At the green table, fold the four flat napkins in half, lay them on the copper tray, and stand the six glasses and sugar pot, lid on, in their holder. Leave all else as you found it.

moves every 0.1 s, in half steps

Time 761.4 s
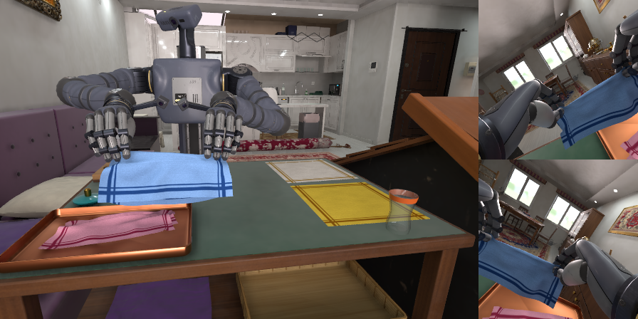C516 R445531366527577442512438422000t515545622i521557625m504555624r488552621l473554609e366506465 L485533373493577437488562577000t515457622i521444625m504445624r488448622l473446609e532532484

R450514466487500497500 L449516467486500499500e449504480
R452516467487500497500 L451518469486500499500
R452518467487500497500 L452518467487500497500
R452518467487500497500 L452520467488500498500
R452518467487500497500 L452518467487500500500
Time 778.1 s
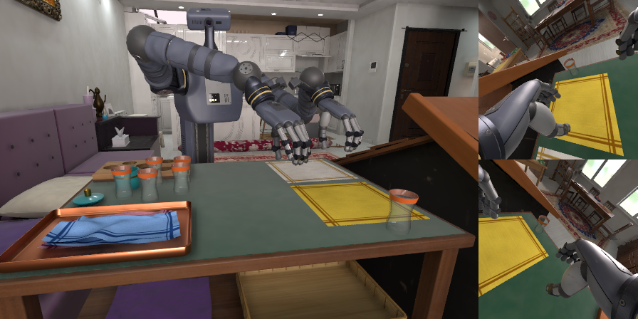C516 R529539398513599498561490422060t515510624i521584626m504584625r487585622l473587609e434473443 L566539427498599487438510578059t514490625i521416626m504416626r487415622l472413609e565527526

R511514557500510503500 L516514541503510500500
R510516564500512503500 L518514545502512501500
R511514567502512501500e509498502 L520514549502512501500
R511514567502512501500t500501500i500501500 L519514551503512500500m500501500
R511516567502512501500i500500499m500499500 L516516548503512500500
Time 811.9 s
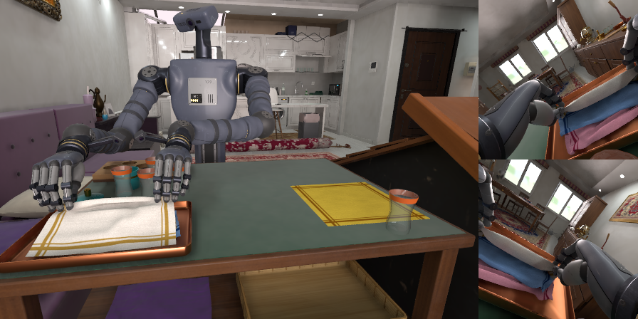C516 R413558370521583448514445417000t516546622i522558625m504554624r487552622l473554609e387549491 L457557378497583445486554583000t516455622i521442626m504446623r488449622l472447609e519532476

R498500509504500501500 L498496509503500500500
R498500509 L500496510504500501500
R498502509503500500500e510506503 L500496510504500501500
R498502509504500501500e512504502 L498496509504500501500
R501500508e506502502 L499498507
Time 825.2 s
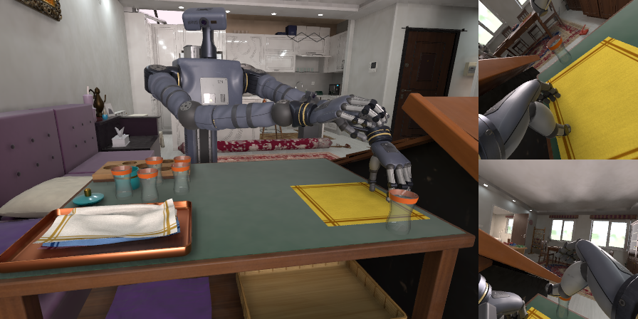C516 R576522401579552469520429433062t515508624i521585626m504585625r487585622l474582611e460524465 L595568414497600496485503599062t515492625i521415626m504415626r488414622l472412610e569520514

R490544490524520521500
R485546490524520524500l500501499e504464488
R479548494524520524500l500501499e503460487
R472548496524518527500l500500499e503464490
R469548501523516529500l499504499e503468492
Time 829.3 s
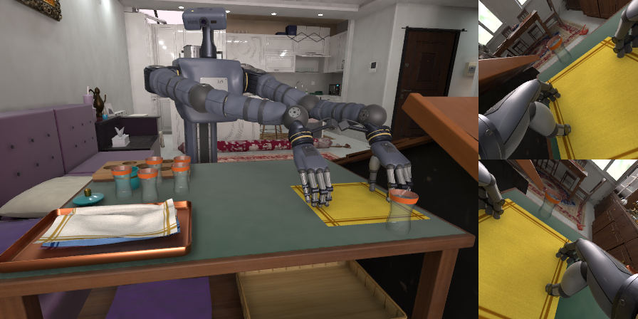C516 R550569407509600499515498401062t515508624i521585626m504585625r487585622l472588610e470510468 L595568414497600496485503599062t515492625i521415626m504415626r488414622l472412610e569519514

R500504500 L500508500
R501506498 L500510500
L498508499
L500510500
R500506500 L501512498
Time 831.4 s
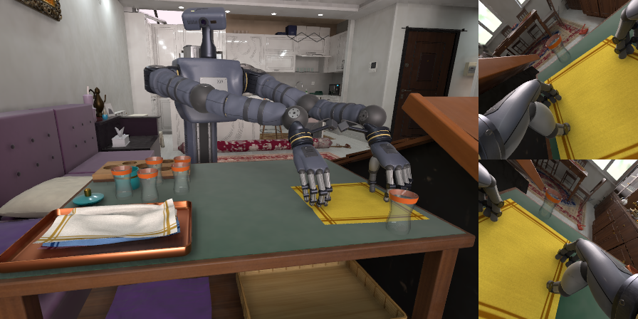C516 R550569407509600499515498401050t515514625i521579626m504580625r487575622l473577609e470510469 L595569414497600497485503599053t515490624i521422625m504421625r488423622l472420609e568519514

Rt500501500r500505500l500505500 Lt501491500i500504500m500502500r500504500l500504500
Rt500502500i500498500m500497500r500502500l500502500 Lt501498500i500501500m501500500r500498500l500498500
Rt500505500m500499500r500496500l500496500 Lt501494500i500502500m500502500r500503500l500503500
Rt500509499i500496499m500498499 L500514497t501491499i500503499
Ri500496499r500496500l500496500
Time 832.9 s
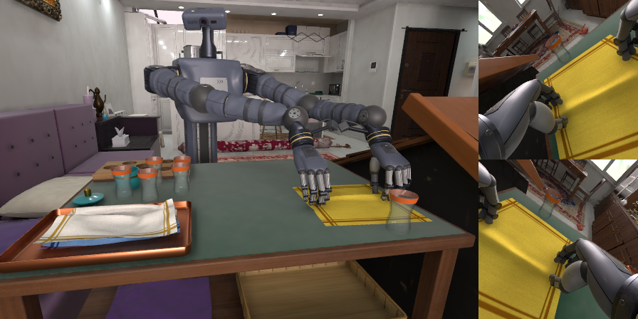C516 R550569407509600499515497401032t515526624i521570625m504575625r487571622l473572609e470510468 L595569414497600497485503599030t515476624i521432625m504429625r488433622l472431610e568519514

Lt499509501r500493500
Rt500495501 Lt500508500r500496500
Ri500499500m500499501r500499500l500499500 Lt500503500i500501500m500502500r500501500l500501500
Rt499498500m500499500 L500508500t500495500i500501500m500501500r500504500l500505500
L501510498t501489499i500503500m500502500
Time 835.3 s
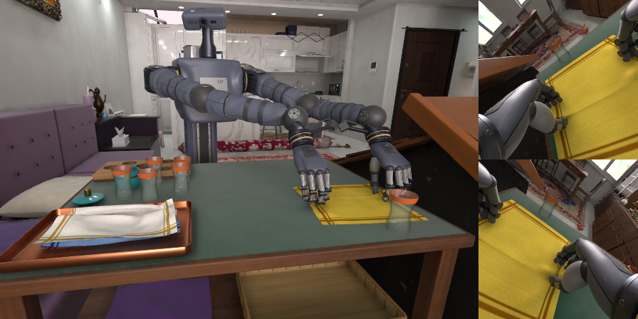C516 R550569407510600499515498401028t515526624i521568626m504571625r487564622l473566609e471510469 L595569414497600497485503599034t515477624i521428626m504428625r488428622l472426610e568519513

R502510501t500499500i500499500r500499500l500499500 Lt501504500
Rm500498500 L500512500t501504501
hold
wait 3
Ri500501500r500503500l499503500
Rt500498501i500502500m500500501r500506500l500506500 L502514501
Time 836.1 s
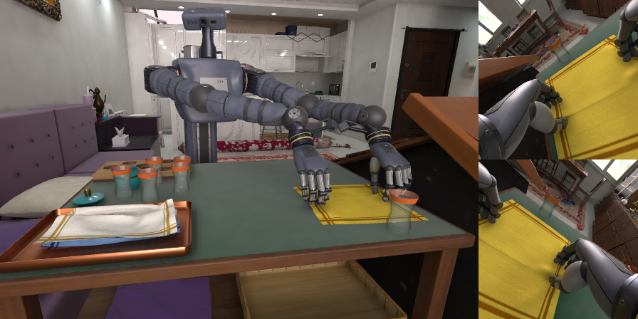C516 R550569407509600499515498401028t515526624i521568626m504570625r487565622l472567609e471510469 L595569414497600497485503599034t515477624i521428626m504428625r488428622l472426610e568519513

R502508501i500503500r500507500l500507500 Lt502505501
Rt500497501 Lt501501500i500503499r500505500l500505500
Rt500497500 L501514498t501496499i500505499m500501500r500506500l500507500
Rt500497500 Lt501494499i500505499m500502500
Rt500497500m500499500
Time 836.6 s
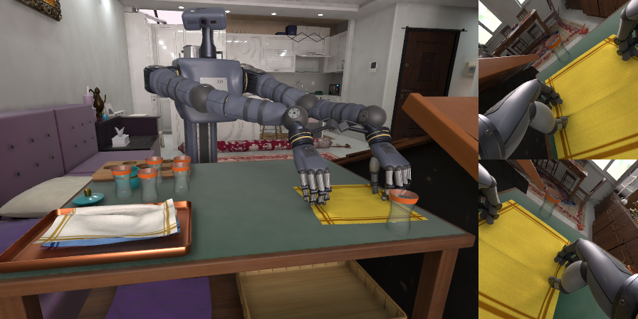C516 R550569407509600499515498401032t515523624i521571626m504571626r487571622l473573609e471510469 L595569414497600497485502599030t515476624i521433625m504429625r488434622l472432610e568519513

Rt500502500i500498500r500494500l500494500 Lr500501500
Rt500508499i500496499m500498499 Lt500494500i500501500r500501500
Rt501509498i500496499m500497499 Lt500494499i500501500m500501500r500502500l500501500
R501508498i500497499 Li500502500m500502500
Rt500504499l500499500 Lt501494499i500502500r500502500l500502500
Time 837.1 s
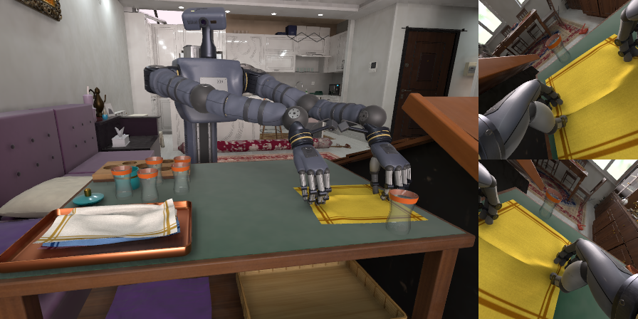C516 R550569407509600499515498401022t516531623i521566624m504569624r487565622l473567609e471510469 L595569414497600497485502599025t515473623i521435625m504431625r488436622l472434610e568519513

L501512498
R501508498 Lt501495500i500501500m500501500
Ri500499500r500499500 Li500501500m500502500r500501500l501501500
Rt500501500m500498500l500499500 Lt500495500i500501500
Lt500495499i500502500m500502500r500502500l500502500
Ri500499500 Lt500495499i500502500m500502500
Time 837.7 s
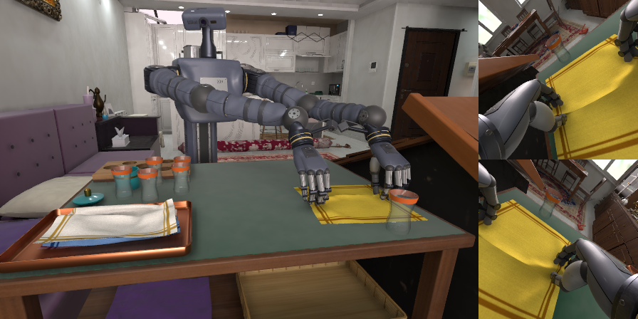C516 R550569407509600499515498401019t515533623i521565624m504568624r487564622l473566609e471511469 L595569414497600497485503599020t515471624i521438625m504433625r488438622l473436610e568519514

R501510498t500501500r500499500 Lt500494499i500502500r500502500l500502500
Lm500502500
Rl500499500 Li500502500r500502500l500502500
Rm500499501 Lm500502500
Ri500499500 Lt500497500m500502500r500502500l500502500
Rt500501500 Li500501500m500502500
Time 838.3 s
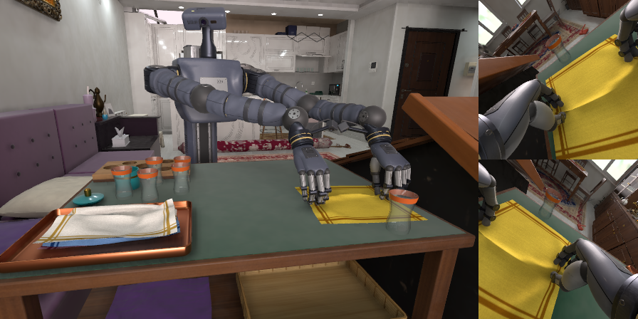C516 R550569407509600499515498401017t516533623i521564624m504568624r487563622l473565609e471511469 L595569414497600496485503599013t515466623i521441625m504435625r488441622l472439610e568519514

R502510501m500498500r500499500 Lm500502500
Rl499499500 Lt500499500m500502500r500502500l500501500
Rt500501500 Ll500502500
Lt500501500
Rt500505498i500497499m500497500
R502508501t501511496i500493498m500495499r500499500
Rt501512496m500494499 Li500499500
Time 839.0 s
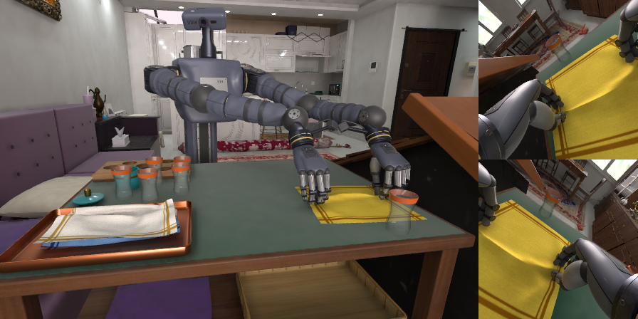C516 R550569407509600499515498401012t516537622i521562624m504567624r487562622l472564609e471511469 L595569414497600497485503599011t515466623i521441625m504438625r488444622l472442609e568519514

Ri500495499l500499500 Lt500501500
Rm500497500r500499500l500498500 Lt500501501
Rt500505498i500496499m500498500r500498500
Ri500495499m500497500l500498500
Rt500506498r500498500
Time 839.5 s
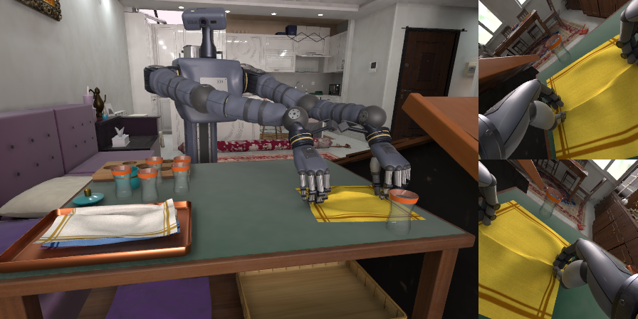C516 R550570407509600499515498401000t516544620i521558623m504560623r487560622l472562609e471511469 L595569414497600497485503599011t515466624i521440625m504438625r488444622l472442609e568519514

Rr500498500l500498500 Lr500501500
R501508498t501507498i499494498m500498500r500498500
Rr500498500l500498500
Rm500498500r500498500
Ri500492498m500498500
Rt501507498l500499500
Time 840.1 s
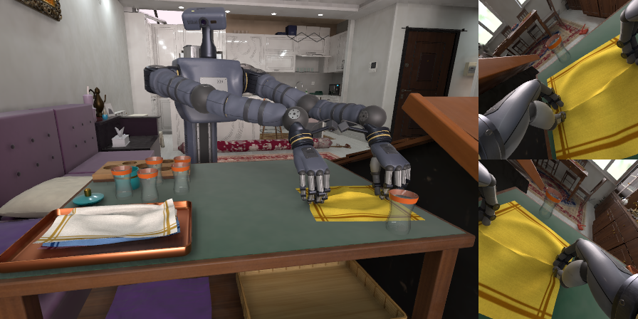C516 R550570407509600499515498401000t516545620i520559624m504559623r487557622l472559609e471511469 L595569414497600497485503599011t515466624i521440625m504438625r488444622l472442609e568519514

Rt501507497m500498500r500499500
Rt501508497i500492497m500497500r500499500l500499500
Rt501509497i500491497r500498500l500499500
Rl500499500
Ri499491497m500498500l500499500
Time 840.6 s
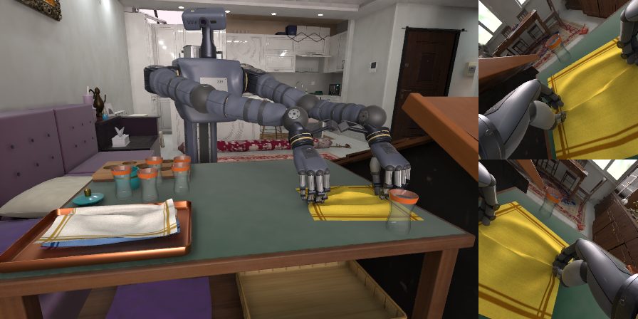C516 R550570407509600499515498401000t517545621i521558625m504557623r488555622l472558609e471511469 L595569414497600497485503599011t515466624i521440625m504438625r488444622l472442609e568519514

Rt501509496i499490497m500498500r500499500l500498500
Rt501510496
Rm500498500r500499500
Rl500499500
Ri499489496r500499500
Rt501511495l500499500
Rm500499499r500499500
R500508500
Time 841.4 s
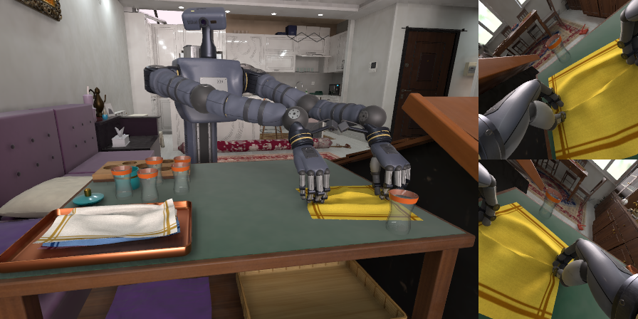C516 R550570407510600499515498401000t516545621i521558625m504554623r488553622l472555609e471511469 L595569414497600497485503599011t515465624i521440625m504438625r488444622l472442609e568519514

Rm500499500 Lt500502500r500499500
L501510498t500504500i500498500m500499500r500496500l500496500
Lt500505501i500495501m500497501r500492500l500493500
Lt500506501i500495501r500491500l500491500
Lt500506501m500496500
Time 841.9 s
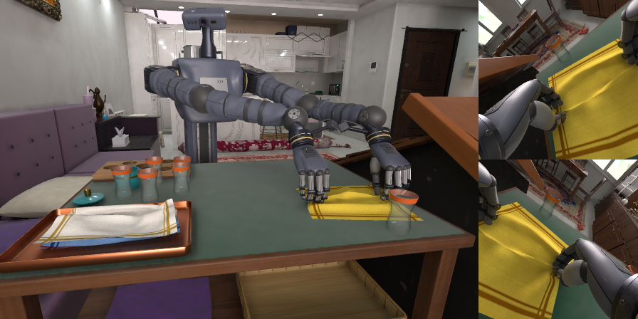C516 R550570407510600499515498401000t516546621i521558625m504553623r488552622l472555609e470511469 L595569414497600497485503599015t515467623i521436625m504437625r488436622l472434610e568519514

Lt500507501m500496500
Lt499507502i501498500
L500510500t499508502m500499501
Lt499511502i500495500m500498501r500497500l500497500
Lt500512501i500497500m500498500
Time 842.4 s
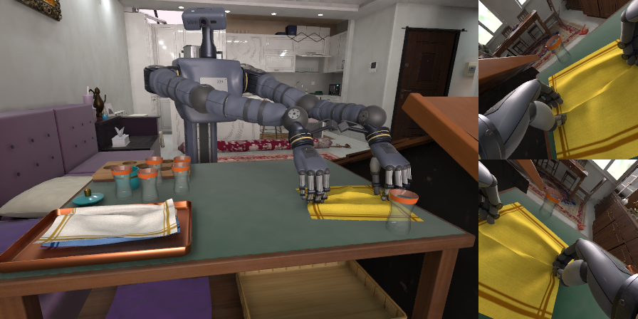C516 R550569407510600499515498401000t516546621i521558625m504553623r488552622l472555609e470511469 L595569414497600496485503599023t515470624i521432625m504433626r488433622l472431610e568519514

Lt500512501
Lt500511501
Lt500513500i500498500m500497500r500497500l500497500
hold
Lt500511500m500498500
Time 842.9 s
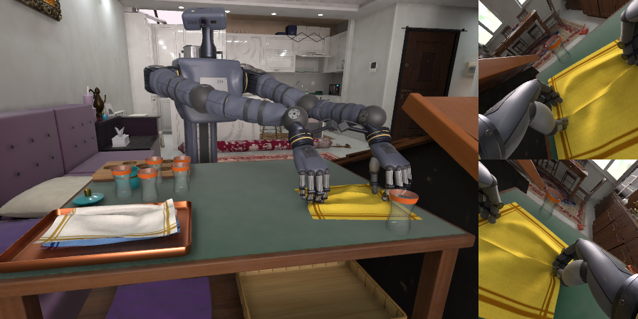C516 R550570407510600499515498401000t516546621i521558625m504553623r488552622l472555609e470511469 L595569414497600497485503599035t515480624i521430626m504429625r488429622l472427610e568519514

Lt500508501
Lt500510501i500497500m500497500r500497500l500497500
Lt500509501
Lt500511500i500495500m500495500r500495500l500495500
hold
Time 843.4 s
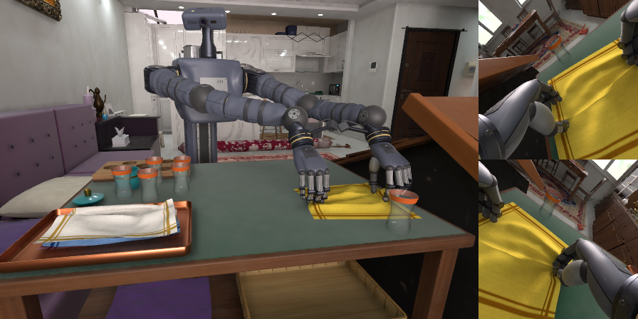C516 R550570407510600499515498401000t516546621i521558625m504553623r488552622l472555609e470511469 L595569414497600497485503599045t515485624i521425626m504425625r488425622l472423610e568519513

hold
hold
Lt501508501i500497500m500497500r500497500l500497500
hold
Lt501510500i500495500m500495500r500495500l500495500
hold
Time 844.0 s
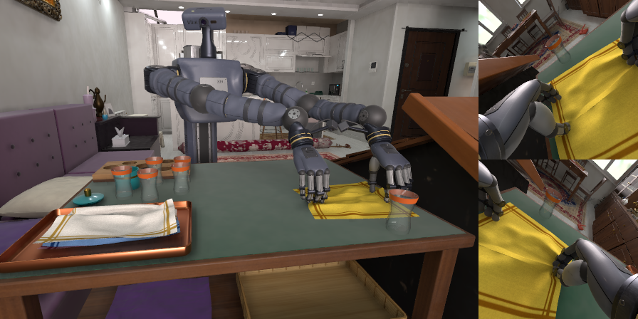C516 R550570407510600499515498401000t516546621i521558625m504553623r488552622l472555609e470511469 L595569414497600497485503599055t515490624i521420626m504419625r488419622l472417610e568519513

hold
hold
Lt500508500i500497500m500497500r500497500l500497500
Lt500507500
Lt500509500i500495500m500495500r500495500l501496500
Ll501497499
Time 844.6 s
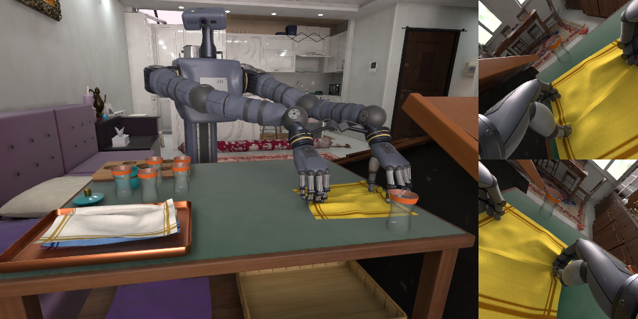C516 R550570407510600499515498401000t516546621i521558625m504553623r488552622l472555609e470511469 L595569414497600497485503599065t515495624i521416626m504415625r488415622l472412609e568519513

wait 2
Lt500504499
Lt500503500l499497499
Lt500502500
hold
Lt500501500
Lt500501500
Lt500500499
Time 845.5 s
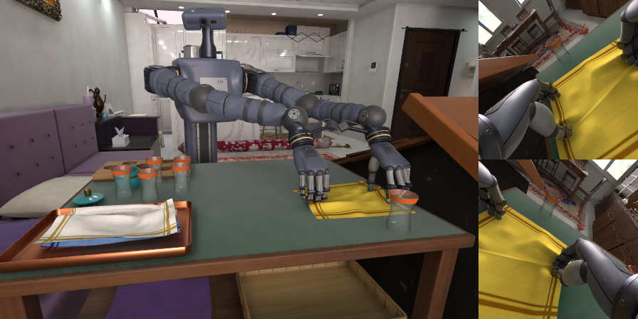C516 R550569407510600499515498401000t516546621i521558625m504553623r488552622l472555609e470511469 L595569414497600497485502599069t515497624i521413626m504413625r488412622l473413610e568519513

Lt500499500
hold
Lt500498500
hold
Lt500497500
Lt500496501m500501500r500505500l499502499
Lt500491501i500503500m500502500r500506500l499503499
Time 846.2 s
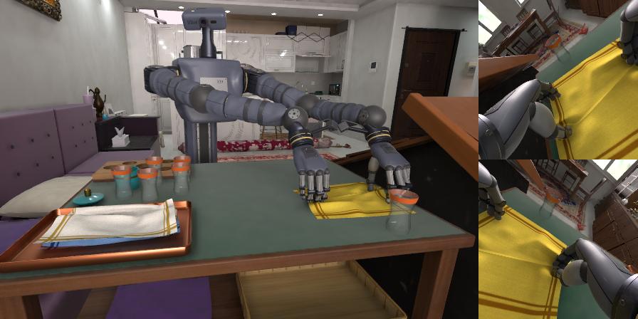C516 R550569407510600499515498401000t516546621i521558625m504553623r488552622l472555609e470511469 L595569414497600497485502599068t515496624i521413626m504413625r488413622l473413610e568519513

L501512498t500490501i499504500m500503500
Lt500490500m500502500
R501508498 L502512497t499500500i500501500m500502500r500498500l500498500
Lt500496500i500501500r500503500l500502500
Lt500491500i500503500m500502500l500503500
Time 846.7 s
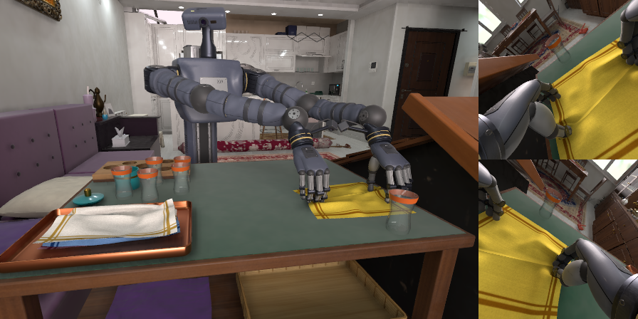C516 R550569407510600499515498401000t516546621i521558625m504553623r488552622l472555609e471511469 L595569414497600497485502599064t515496624i521417626m504416625r488418622l472416609e568519513

L501510498
Li500503500m500502500l500502500
Lt500491500i500503500m500503500r500502500l500502500
Lt500491500i500503500r500503500l500503500
Lt500491500i500503500m500503500
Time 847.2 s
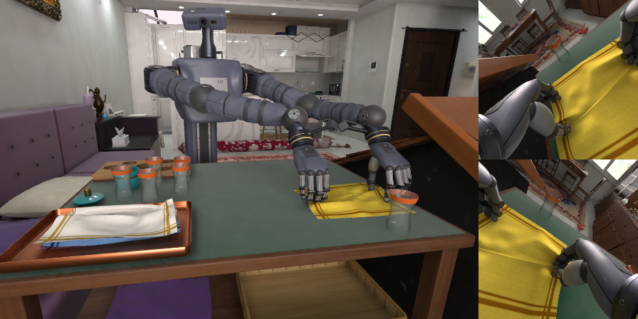C516 R550569407510600499515498401000t516546621i521558625m504553623r488552622l472555609e471511469 L595569414497600497485502599056t515491624i521422626m504419625r488423622l472421609e568519514

Lt500490500i500503500m500503500r500503500l500503500
Lt500496500i500496500m500499500r500495500l501496500
Lt500496500i500502500m500501500r500502499l500502500
Lt500495500i500498500m500499500r500497499l500496500
hold
Lt500494500r500497500
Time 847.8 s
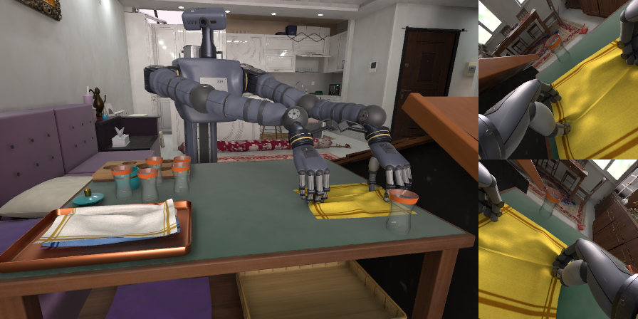C516 R550569407510600499515498401000t516546621i521558625m504553623r488552622l472555609e471511469 L595569414497600497485502599054t515490624i521422626m504420625r488421621l472419609e568519514

Lt500497500i500501500m500501500r500502500l500503500
L502510497t500493500i500504500m500502500r500506500l500507500
Lt500496500i500501500r500501500l500501500
Li500502500r500504500l500503500
Lt500491499i500503499m500502499r500503500l500503500
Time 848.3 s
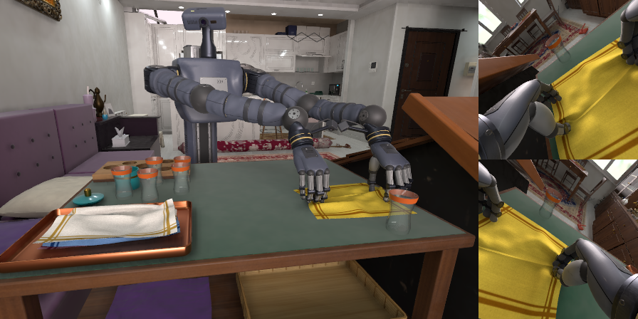C516 R550569407510600499515498401000t516546621i521558625m504553623r488552622l472555609e471511469 L595569414497600497485502599052t515490625i521424626m504422625r488425621l472423609e568519513

Lt500498500i500501500m500501500r500499500l500499500
Lt500494500i500503500m500501500r500503500l500503500
Lt500496500i500497500r500496500l500496500
Lt500495500
Lt500494500m500499500
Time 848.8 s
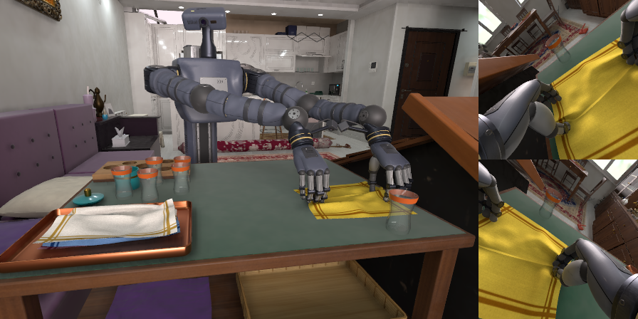C516 R550569407510600499515498401000t516546621i521558625m504553623r488552622l472555609e471511469 L595569414497600497485502599050t515488624i521423625m504423625r488423621l472421609e568519513

Lt500497500i500501500m500500501r500502500l500502500
Lt500493500i500504500m500501500r500506500l500506500
Lt500496500i500501500m500502500r500501500l500501500
Lt500495500r500504500l500503500
Lt500490499i500502499m500502499l500503500
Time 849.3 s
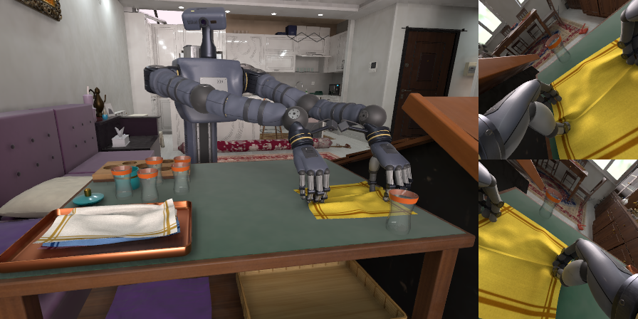C516 R550569407510600499515498401000t516546621i521558625m504553623r488552622l472555609e471511469 L595569414497600497485502599048t515488625i521425625m504424625r488427621l472425609e568519514

hold
Lt500496500i500501500m500501500r500501500l500501500
Lt500493499i500502500m500502500r500502500l500502500
L500512497t500498500i500498501m500499501r500495500l500495500
Lt500497500
L502510497t500496500i500500501m500500501r500502500l500502500
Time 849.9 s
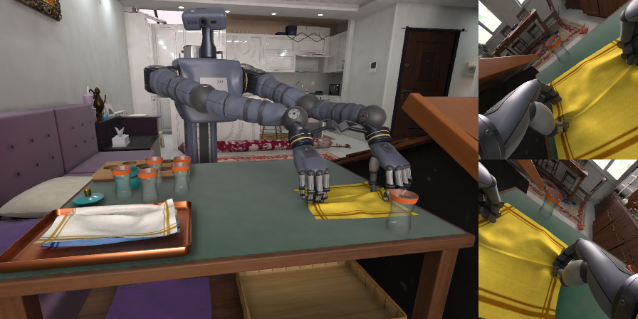C516 R550569407510600499515498401000t516546621i521558625m504553623r488552622l472555609e471511469 L595569414497600497485502599042t515484624i521427625m504426625r488428621l472425609e568519514

Lt501492500i500503500m500502500
Lt501491499i500504499
L501512498t501491499i500504499m500503499r500503500l501503500
Lt500492499
L500510497i500502500
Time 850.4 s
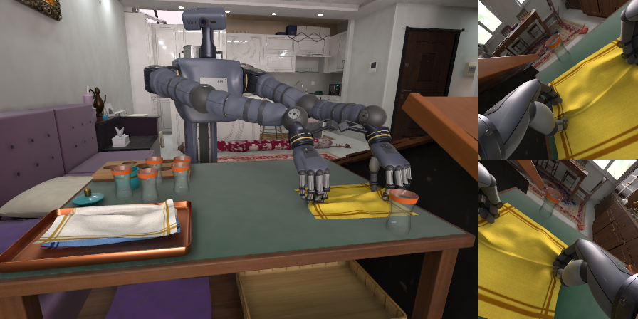C516 R550569407510600499515498401000t516546621i521558625m504553623r488552622l472555609e471511469 L595569414497600497485502599034t515479624i521431625m504428625r488432621l473430609e568519514

Lm500501500r500501500l500501500
Lt500495499i500502500m500502500r500502500l500502500
Lt501495500m500502500
Lt501495500
Lt501495500i500501500m500501500r500501500l500501500
Lt501494499i500502500m500502500r500502500l500502500
Lt500495499
Lt500495499m500502500r500502500l500502500
L501510498i500501500
Lt500496500i500501500m500501500l500501500
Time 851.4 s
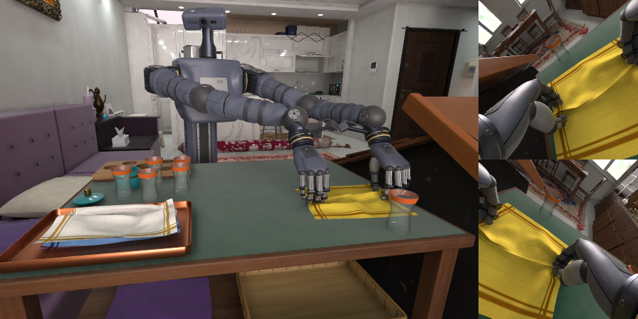C516 R550569407510600499515498401000t516546621i521558625m504553623r488552622l472555609e471511469 L595569414497600497485503599023t515472623i521435625m504433625r488437621l473435609e568519514

Lm500501500r500501500l500501500
L502512497t500496500i500501500l500501500
Lt500495499i500502500m500502500r500502500l500502500
L500512497t500495499
R502506497 L502506497
Lt500495499i500501500m500501500r500501500l500501500
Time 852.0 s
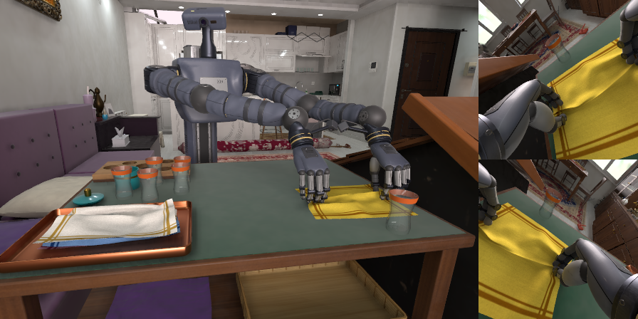C516 R550569407510600499515498401000t516546621i521558625m504553623r488552622l472555609e471511469 L595569414497600497485502599019t515471623i520437625m504435625r488439621l473437609e568519514

Li500501500m500501500r500501500l500501500
L500504497500500500500t500497500i500502500m500501500r500501500l500501500
Lr500501500l500501500
Lm500501500r500502500l500502500
Lt500501500
Lr500502500l500502500
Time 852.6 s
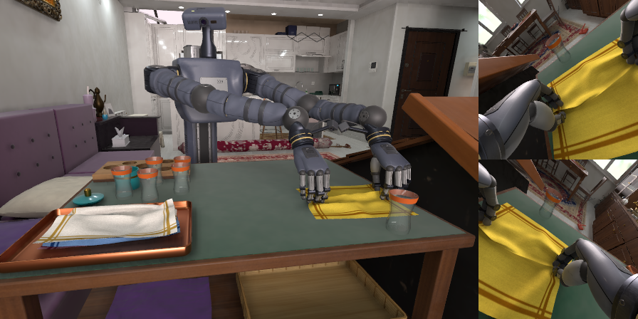C516 R550569407509600500515498401000t516546621i521558625m504553623r488552622l472555609e471510469 L595569414497600497485502599013t515467623i520439625m504437624r488442621l472440609e568519513

Lt500502501i500499501m500501501
Lt500501501
L500506500t500496499i500502499m500502500
Lt500496499i500503499m500502500r500501500l500501500
L501508498t500498500r500502500
L501508498t500501501l500501500
L502510501t500503501i500499500l500501500
